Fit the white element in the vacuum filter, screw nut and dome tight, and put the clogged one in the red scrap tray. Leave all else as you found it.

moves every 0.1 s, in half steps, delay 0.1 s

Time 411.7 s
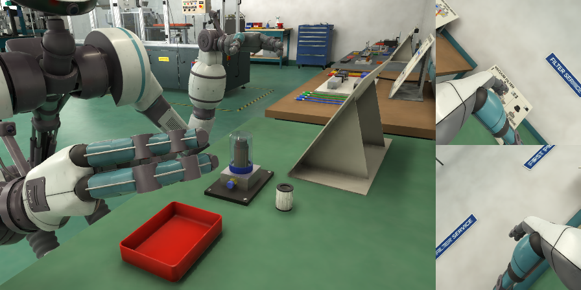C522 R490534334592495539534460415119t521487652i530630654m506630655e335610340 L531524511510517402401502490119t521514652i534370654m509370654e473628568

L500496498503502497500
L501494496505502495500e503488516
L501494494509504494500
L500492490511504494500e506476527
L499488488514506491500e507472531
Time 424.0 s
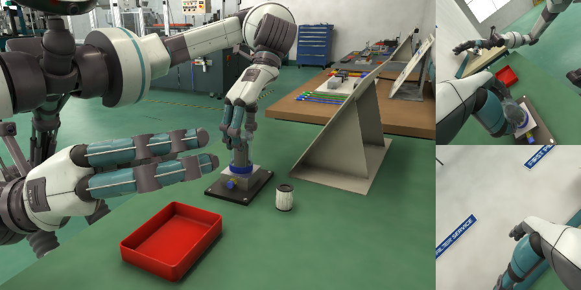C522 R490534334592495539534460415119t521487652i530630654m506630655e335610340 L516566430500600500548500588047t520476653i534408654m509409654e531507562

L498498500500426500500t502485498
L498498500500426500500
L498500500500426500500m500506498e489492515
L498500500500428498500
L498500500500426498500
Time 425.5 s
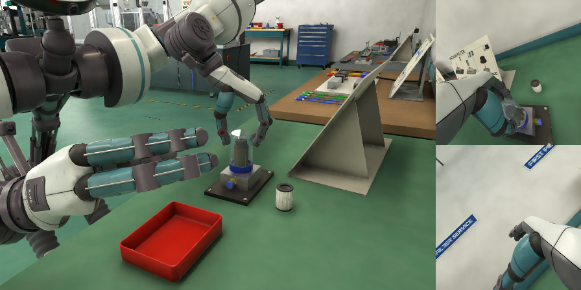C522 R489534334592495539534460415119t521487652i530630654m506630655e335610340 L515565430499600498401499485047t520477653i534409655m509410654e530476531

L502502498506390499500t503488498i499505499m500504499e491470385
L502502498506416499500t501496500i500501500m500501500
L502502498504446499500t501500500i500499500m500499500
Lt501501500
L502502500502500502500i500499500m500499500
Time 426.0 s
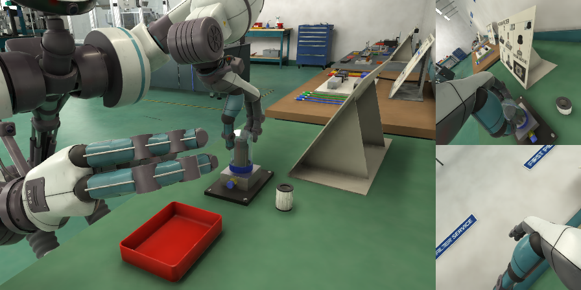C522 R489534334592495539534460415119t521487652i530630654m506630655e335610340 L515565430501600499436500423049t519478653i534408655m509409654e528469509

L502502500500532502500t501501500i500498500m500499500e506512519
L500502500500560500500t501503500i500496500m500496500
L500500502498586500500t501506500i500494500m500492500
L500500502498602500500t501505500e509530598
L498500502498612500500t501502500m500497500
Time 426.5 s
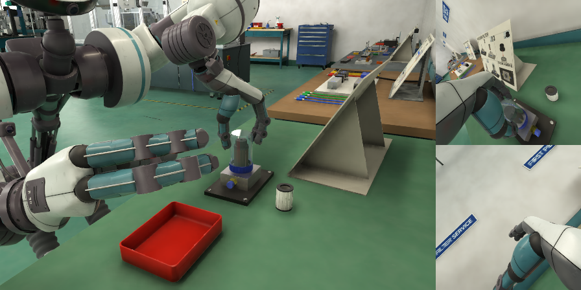C522 R489534333592495539534460415119t521487652i530630654m506630655e335610340 L515565430500600500409500459060t520483653i534403655m509403654e529471515

L498500502498612500500t501499500e512570641
L500498500496608501500
L500500500496604501500
L500500500496598501500e488582632
L500500502496592501500e476560614
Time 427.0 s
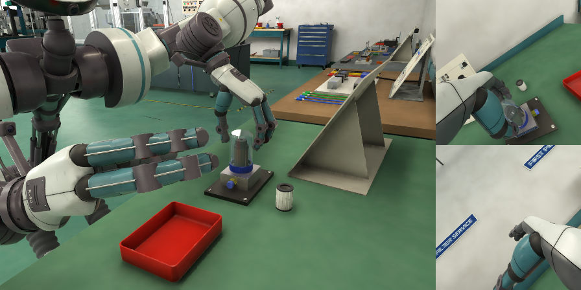C522 R490534334592495539534460415119t521487652i530630654m506630655e335610340 L515565430500600502414499551061t521483653i534401655m509401654e530487547

L502498500495586503500
L502496500495582503500
L502498500497578503500
L502500500497574503500
L502500498498572502500
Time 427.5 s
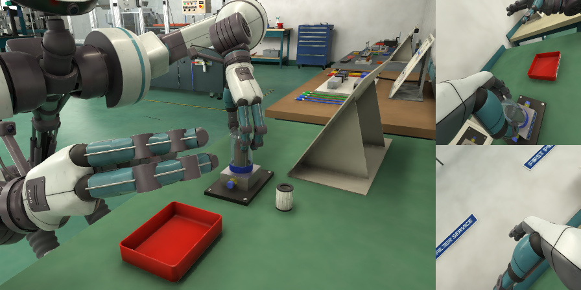C522 R489534334592495539534460415119t521487652i530630654m506630655e335610340 L515565430501600501464499593061t521483653i534401655m509401654e526501568

L502500498498572502500
L502498498498572502500t500497500i500503500m500502501
L502500500499574504500t500494500i500506500m500505501e518514478
L502498498499574504500t500491500m500508500
L502500498501570504500t500496500i500505500m500506500
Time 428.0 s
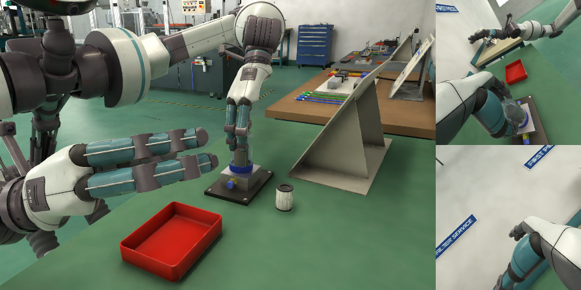C522 R489534334592495539534460415119t521487652i530630654m506630655e335610340 L516565430501600500534500594053t521479653i534406655m509405655e528505567

L499498496500550502500t500501500i500501500m500505500
L498500498500530502500t500496499i499503499m500501499
L498500500t500489498i499505499m500502498
L500500502500504502500t501483497i499507499m500504498
Lt501485498m500505499
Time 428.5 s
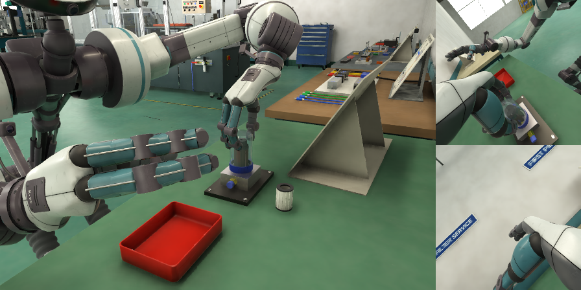C522 R490534334592495539534460415119t521487652i530630654m506630655e335610340 L516565430500600500562500579047t521476653i533408654m509409654e532505560

Lt501485498i500509499m500507499
L498498498500496500500
L498498500500482500500
L498500500500464500500m500505499
L498500502500446500500
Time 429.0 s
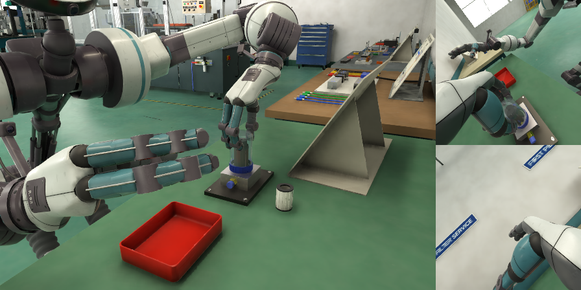C522 R490534334592495539534460415119t521487652i530630654m506630655e335610340 L516565430500600500555500583046t521476653i534409655m509410654e531505561

L498500500502432500500
L498500500500426500500e479498535
L498500500500426498500
L498500500500428498500t504484497e489492515
L498500500502428498500
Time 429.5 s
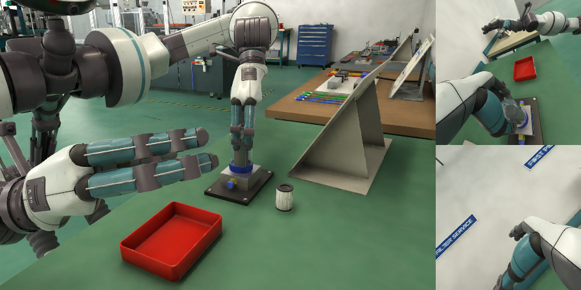C522 R490534334592495539534460415119t521487652i530630654m506630655e335610340 L516565430500600500499500600046t520476653i534409655m509410654e526504569

L498500500500426498500
L498502498500426498500
L498502498502424500500e511456457
L498502498502420500500
L498502498502416500500e520448414
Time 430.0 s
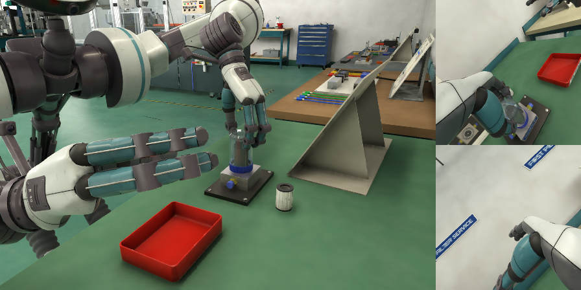C522 R489534334592495539534460415119t521487652i530630654m506630655e335610340 L516565430499600499438500578046t520476653i534409655m509410654e526496565

L498502498503410497500e521434391
L500502498504402499500
L499502496504396499500
L499502496506392499500e495414346
L499502496506388499500
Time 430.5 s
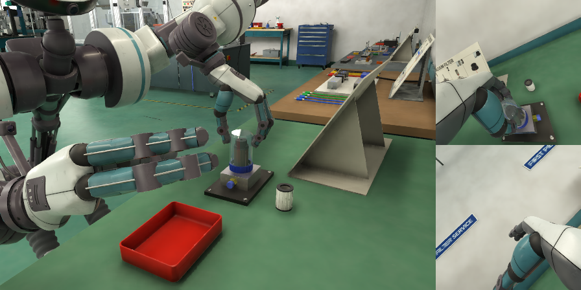C522 R489534334592495539534460415119t521487652i530630654m506630655e335610340 L515565430499600498400499506046t520477653i534409655m509410654e529479539

L502502498504384499500t505484498
L502502498504388499500t504488498i499505499m500504499e489468386
L502502498504412501500t501496500i500502500m500501500
L503502497504444501500t499500500i500499500m500499500
L504502499504474501500t500501500
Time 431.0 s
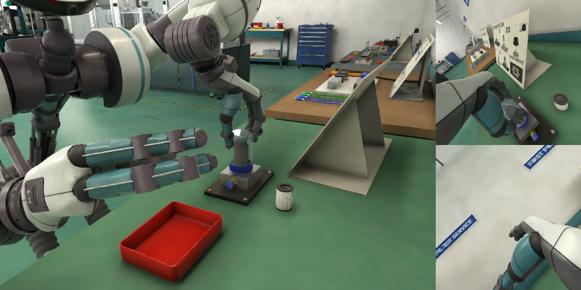C522 R489534334592495539534460415119t521487652i530630654m506630655e335610340 L515565430500600499432499427048t519477653i534409655m509410654e527468511

L502502500502498502500i500499500m500499500
L502502498500528500500t502500500i500498500m500499500e505508515
L502502500500556500500t502502500i500497500m500497500
L500502502500584500500t502506500i500494500m500492500
L500500502498602500500t501504500e511530596
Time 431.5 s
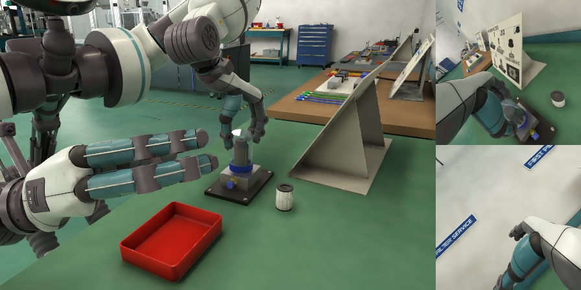C522 R490534334592495539534460415119t521487652i530630654m506630655e335610340 L515565430500600500419500442054t520480653i534406655m509407654e527468511

L498498502498612500500t501502500m500496500
L500500502498612500500e514568640
L500500502496610501500
L500500500496606501500
L500498500496598501500
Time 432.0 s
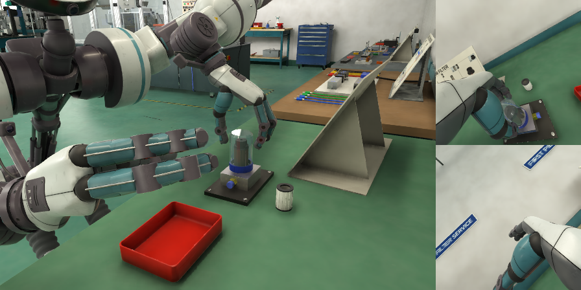C522 R489534334592495539534460415119t521487652i530630654m506630655e335610340 L515565430500600502403499525062t521483653i534402655m509401654e530481540

L500498500496592501500
L500498500496586501500
L502500502495582503500
L502500502497578503500
L502500500497574503500
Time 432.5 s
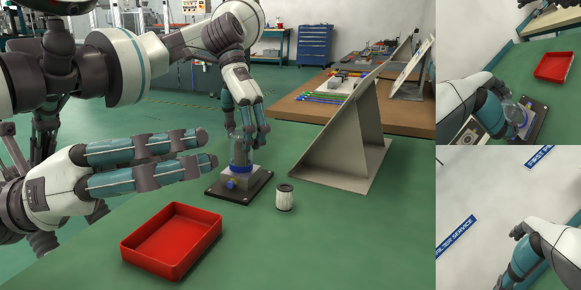C522 R489534334592495539534460415119t521487652i530630654m506630655e335610340 L515565430501600501457499590062t521483653i534402655m509401654e527500565

L502498498497572503500
L502498498498572502500
L502498498498574502500t500497500i500502500m500502500
L502500498498574502500t500494500i500506500m500505500
L502500498501574504500t500494500m500508500e523506464
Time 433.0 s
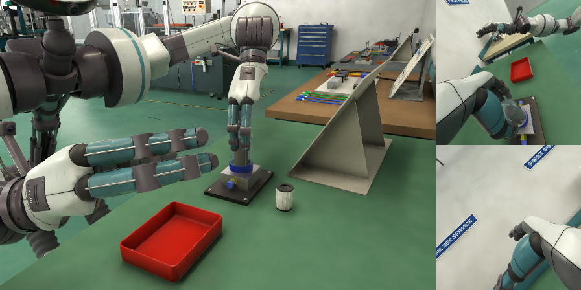C522 R489534334592495539534460415119t521487652i530630654m506630655e335610340 L515565430502600500514500599061t521483653i534402655m509401654e527506568

L502500498501570504500t500495500i500505500m501505500
L500500498501552504500t500496500i499500500m501505500
L500500500500528502500t500498500i499501500m500501500
L500500500500498502500t500492499i499504499m500503499
L498500500500472502500t500486498i500507499m500506498
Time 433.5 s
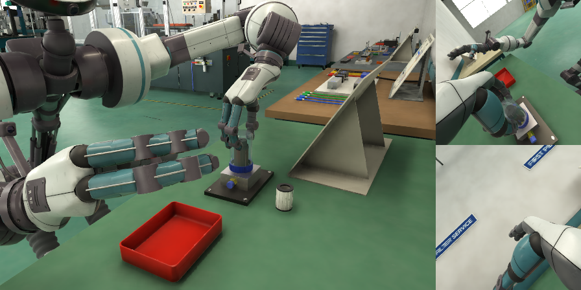C522 R490534334592495539534460415119t521487652i530630654m506630655e335610340 L516565430500600500560500580050t522478653i533407655m509408655e532507561

L498500500500448500500t500485497i500507499
L500500500500434500500t502484497i499508499m499508498
L498498500500426500500i499508499
L498500500500426500500
L498500500500428498500e489494515
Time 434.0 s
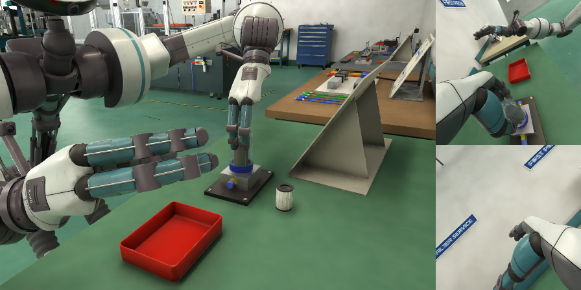C522 R489534334592495539534460415119t521487652i530630654m506630655e335610340 L516565430500600500513500599047t521476653i534409654m508409654e528506568

L498500500500428498500
L498500500500426500500
L498500500502424500500
L498502498502422498500e512456452
L498502498503418497500
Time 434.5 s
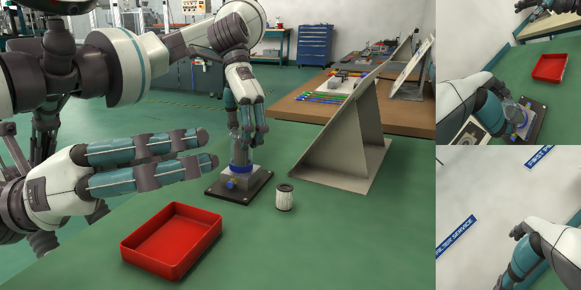C522 R490534334592495539534460415119t521487652i530630654m506630655e335610340 L515565430499600500450500587046t520476653i534409654m508410654e526501568

L500502500502414500500
L500502498504410499500e509406392
L500502498504404499500
L500502498504398499500
L500502498506390499500e493412346
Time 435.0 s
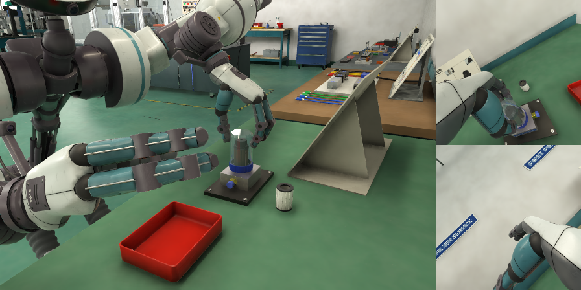C522 R489534334592495539534460415119t521487652i530630654m506630655e335610340 L515564430499600498403499525046t520477653i534409654m508410654e529483546

L500502498506386499500
L502502498506384499500
L502502498506388501500t504484498m500506499e489466384
L502502498504414501500
L502502500504444501500
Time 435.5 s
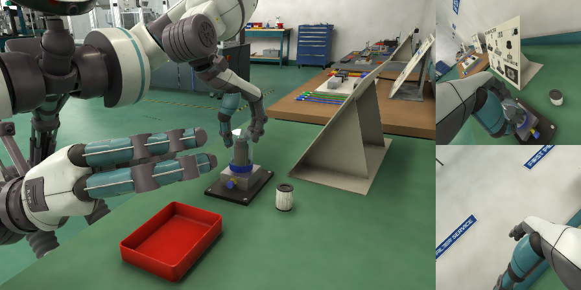C522 R489534334592495539534460415119t521487652i530630654m506630655e335610340 L515564430500600499425499434046t520477653i534410654m508410654e526467513

L502502500502472502500
hold
hold
L502504500502502500500t504487498i499505499m500504499
L500504500t501496500i500502500m500501500
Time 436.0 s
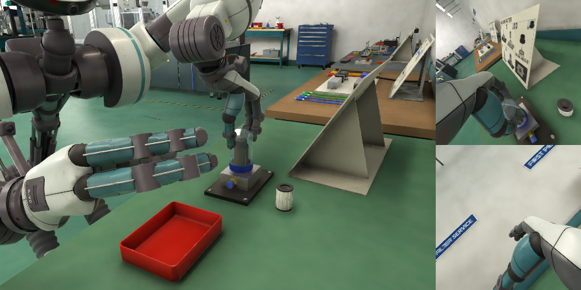C522 R489534334592495539534460415119t521487652i530630654m506630655e335610340 L515564430500600499438499422046t520477653i534410654m508410654e525465508

L500502502502504502500t500501500i500499500m500499500
L502504502500510502500e506508507
L502504500500532500500i500499500m500499500
L500502500500556500500t500501500i500499500m500499500e508512539
L498500500500584500500t500502500i500497500m500497500
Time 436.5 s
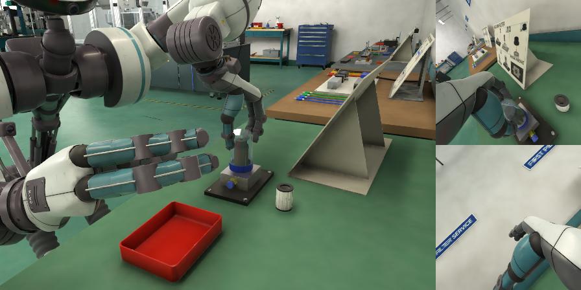C522 R490534334592495539534460415119t521487652i530630654m506630655e335610340 L515565430500600500426500433051t521480653i534408654m508409654e526466509

L500500502498602500500t500505500i500494500m500492500
L500500502498612500500t500504500m501493500e515550626
L500498502498612500500t501501500i500496500m501496500
L500500500496610501500
L500498500496606501500
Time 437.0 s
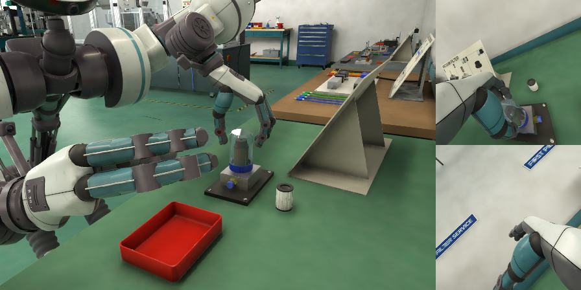C522 R489534334592495539534460415119t521487652i530630654m506630655e335610340 L515565430500600501401500516061t521483653i534402654m509401654e529475533

L500498502496598501500
L500498502496590501500
L502500500496586501500
L502500498497582503500
L502498500497578503500
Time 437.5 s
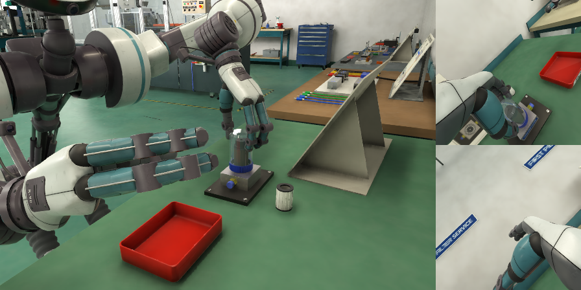C522 R489534334592495539534460415119t521487652i530630654m506630655e335610340 L515565430501600501445500583061t521483653i534401654m509401654e527496562

L502498500497574503500
L502498500497574503500
L502498498498574502500
L502498498498574502500t500497500i500502500m500502500e512516489
L502500498498574502500t500494500i500506500m500505500
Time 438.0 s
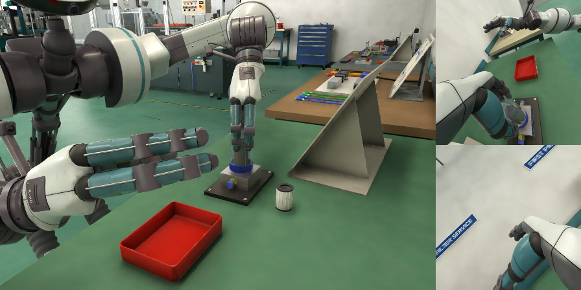C522 R490534334592495539534460415119t521487652i530630654m506630655e335610340 L515565430501600500508500600061t521483653i534401654m509401654e527505569

L502500500498576502500i499509500m500509500
L502498498500570502500t500495500i499505500m500505500
L502498498500552502500t500501500i500501500m500505500
L500500498500526502500t500497500i500502500m500501500
L500500500500496502500t500491498i500505499m500503499
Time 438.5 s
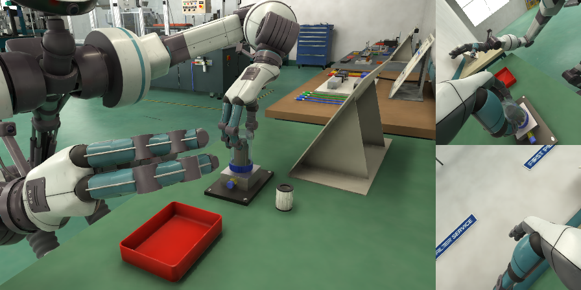C522 R490534333592495539534460415119t521487652i530630654m506630655e335610340 L516565430501600500559500581050t522479654i534407655m509409655e531505561

L498500502500468502500t501485497i499507499m500505498
L498500502500446500500t501485498i499507499
L498498500500432500500t502485498i499509499m500507498e480506539
L498498500500426500500
L498500500500426500500t503485498
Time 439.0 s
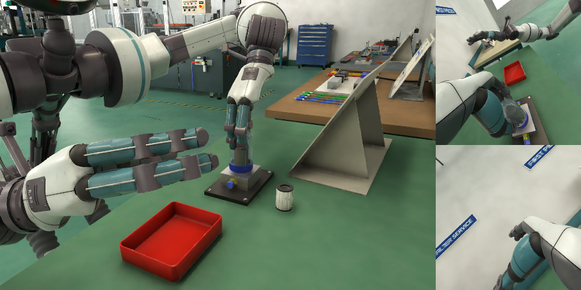C522 R489534334592495539534460415119t521487652i530630654m506630655e335610340 L516565430500600500525500597046t520476653i534409655m509410654e529506566

L498500500500426498500
L498500500500426498500e492482502
L498500500500426498500
L498500500502424500500e504460472
L496502499502422500500e512454452
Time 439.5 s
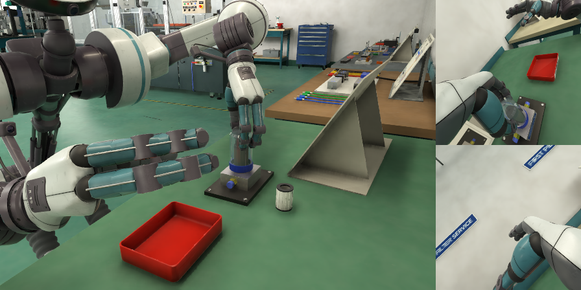C522 R490534334592495539534460415119t521487652i530630654m506630655e335610340 L516565430499600500467500594046t520477653i534409655m509410654e526502569

L498502498502418498500e520454432
L498502498502414498500t505484498e524450413
L498502498503410497500
L498502498504402499500
L498502498504396499500e502406356
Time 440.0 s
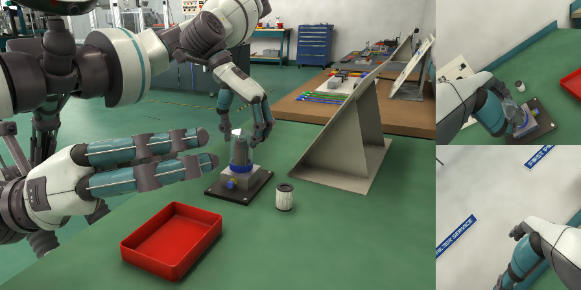C522 R490534334592495539534460415119t521487652i530630654m506630655e335610340 L516564431499600499412500548046t521477653i534409655m509411654e530490552

L498502498504390499500
L500502498504386499500
L499502496506384499500e488448361
L499502496506390499500
L502502498504416499500e496488423
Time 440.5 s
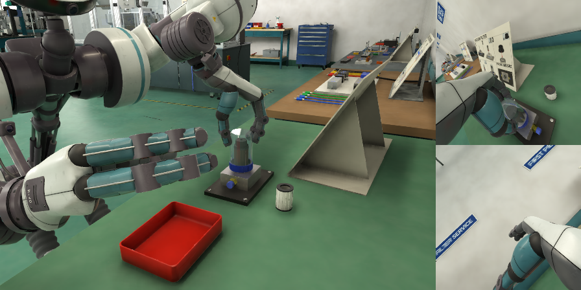C522 R489534334592495539534460415119t521487652i530630654m506630655e335610340 L515564431500600499415499447046t521477654i534409655m509411654e528471519

L502502498504446499500
L504502499502474502500
hold
hold
L502500500500500500500
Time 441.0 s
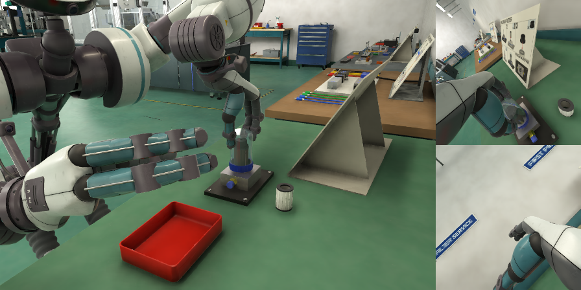C522 R489534334592495539534460415119t521487652i530630654m506630655e335610340 L515564430500600500438499422046t521477654i534409655m509411654e528469508

hold
hold
hold
hold
L500500500
hold
Lm500505499
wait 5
L502502500500502500500t502488498i499506499m500504499
Lt501496500i500502500m500501500
L502504500500504500500t500501500i500499500m500499500
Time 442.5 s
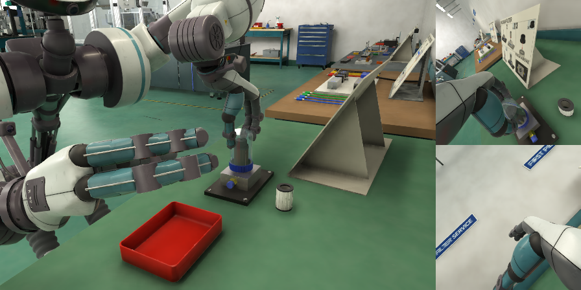C522 R489534334592495539534460415119t521487652i530630654m506630655e335610340 L515564431500600500437500422046t522477654i534409655m509411654e528469508

L502504500500508500500
L502502500500530500500i500499500m500499500
L502502500500558500500t500501500i500499500m500499500
L500500500500584500500t500503500i500497500m500497500e510520565
L500500500498602500500t500506500i500494500m500492500
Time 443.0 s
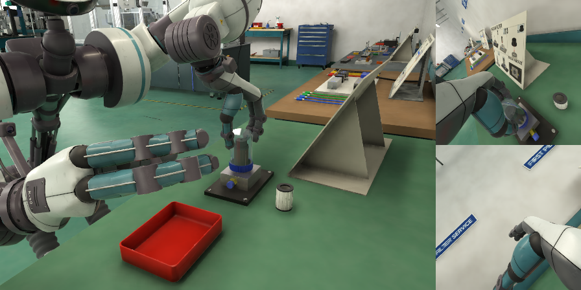C522 R490534333592495539534460415119t521487652i530630654m506630655e335610340 L515565430500600500422500437051t522479654i534407655m509409654e528469512

L500500500498610500500t500504500m500492500
L500500502496612501500t500501500m500495500e510568641
L500498502496610501500m500499500
L502498502496606501500
L502500502496598501500
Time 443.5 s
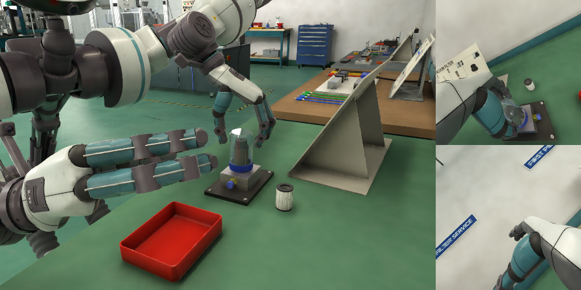C522 R489534334592495539534460415119t521487652i530630654m506630655e335610340 L515565430499600502403499525062t522483654i534401655m509401654e530482541

L500500500496590501500e479564611
L502498498494586501500
L500496498494582501500
L502500500497578503500
L504500499497574503500
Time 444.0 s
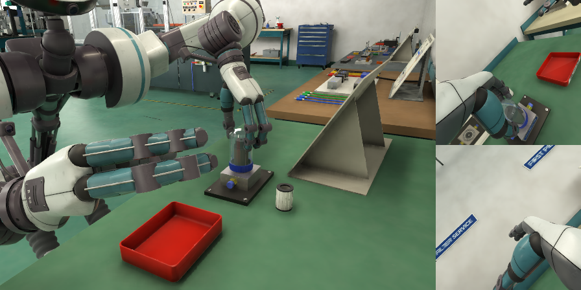C522 R489534334592495539534460415119t521487652i530630654m506630655e335610340 L515565430501600501451500587061t522483654i534401655m509401654e527499565

L502498500497572503500
L500498500498572502500
L502498500498574502500t499498500i500502500m500502501
L502500498498574502500t499494500i500506500m500505501
L502500498500576502500t500491500m500508500
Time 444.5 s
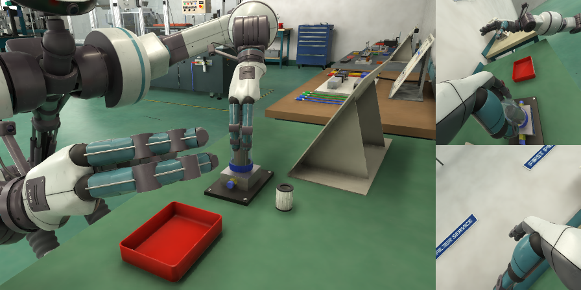C522 R489534334592495539534460415119t521487652i530630654m506630655e335610340 L515564430501600500514500599061t522483654i534402655m509401655e527505568

L502500498500570502500t500495500i500506500
L500498498501552504500t500496500i500502500m500506500
L500500498501526504500t500496499i500502499m500502499
L500500498500496502500t500489498i499505499m500504498e502506500
L500500500500468500500t500483497i499507499m500506498
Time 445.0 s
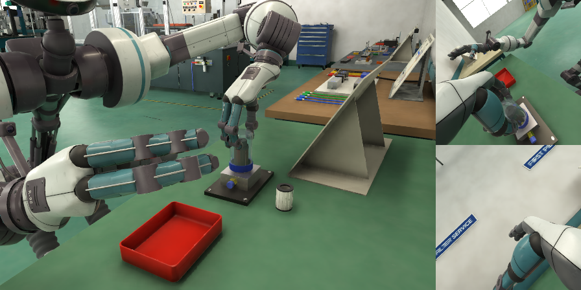C522 R490534334592495539534460415119t521487652i530630654m506630655e335610340 L516565430500600500560500580049t522478654i534407655m509408655e531504560

L500498502500446500500
L498498500500432500500t501483497i499508499m500507498
L498500500500426500500t501484497
L498500500500426500500e483494524
L500500500500428500500
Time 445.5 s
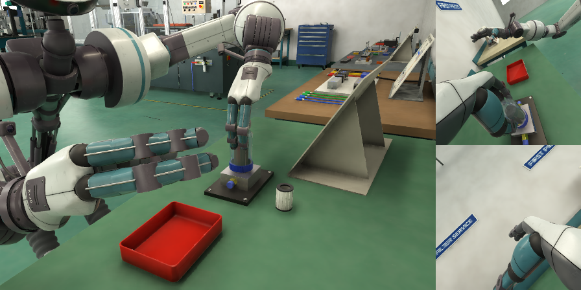C522 R489534334592495539534460415119t521487652i530630654m506630655e335610340 L516565430500600500518500598047t520476653i534408655m509409654e527505568

L500500498500428498500
L498500498502426498500e499464484
L498500498502424498500
L500502500502424498500e510456451
L500502500502420498500t504484497e514446433
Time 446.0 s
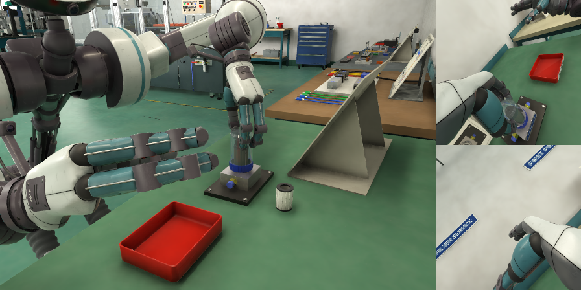C522 R490534334592495539534460415119t521487652i530630654m506630655e335610340 L515564430499600500454500589047t520476653i534409655m509409654e526498567

L500502500502414500500e520446414
L500502498504410499500e519430389
L498502500504404499500
L498502500506396499500e501406352
L498502500506390499500
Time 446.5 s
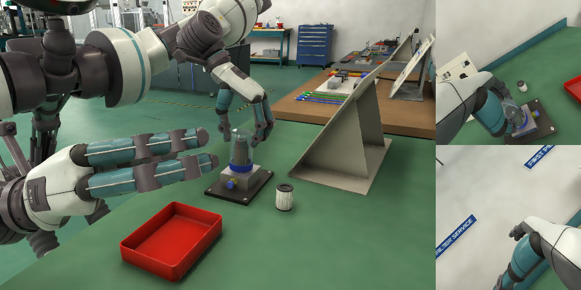C522 R490534334592495539534460415119t521487652i530630654m506630655e335610340 L515564430499600498405499532047t522476653i534408655m509409654e529483546

L498500498506386499500e490430349
L498500500506384499500
L498498500506392501500e488468388
L498496500506418501500
L498496500506448501500
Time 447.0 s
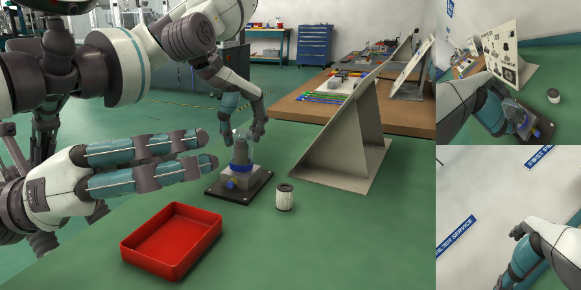C522 R490534334592495539534460415119t521487652i530630654m506630655e335610340 L515564430500600498421499439047t522476653i534408655m509409654e527468514

L498498502504474501500
hold
hold
L500500500
L500494500
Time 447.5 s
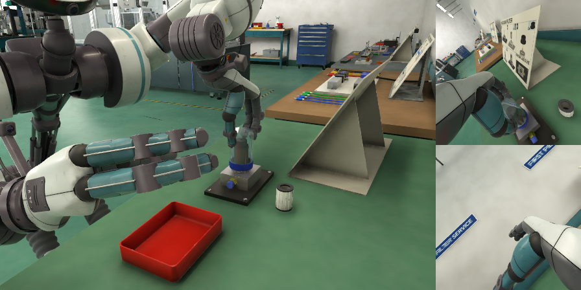C522 R489534334592495539534460415119t521487652i530630654m506630655e335610340 L515563430500600500438500422047t522476653i534408655m509409654e526466508

L500470500e494492510
L500444500t501485498m500506499e488484519
L500420500t501486498e481474527
L500410502500502500500e478470529
L504414507500508500500i499507499e479476537
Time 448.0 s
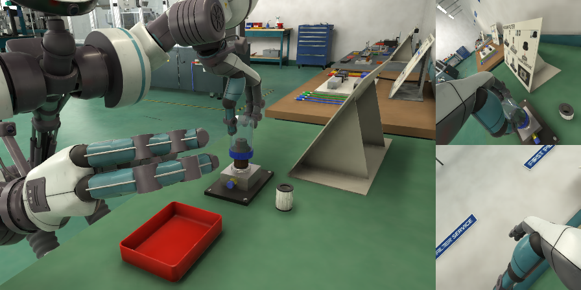C522 R490534334592495539534460415119t521487652i530630654m506630655e335610340 L515554431500600500438500422047t522476653i534408655m509409654e524463511

L510432516500516500500m500505499e488490548
L517460531500532500500e490498568
L523486542500546500500e487500589
L525500550500554500500e491516602
L526502552500556498500e490526613
